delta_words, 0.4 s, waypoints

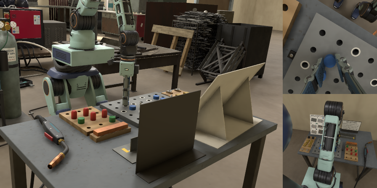R -43 436 1262, 0 100 0, 6 0 100, 28. Base. Camera 488, 2 31 95, 100 -7 0

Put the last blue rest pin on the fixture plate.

R down 9 tipaway 0 close 28 B500500500
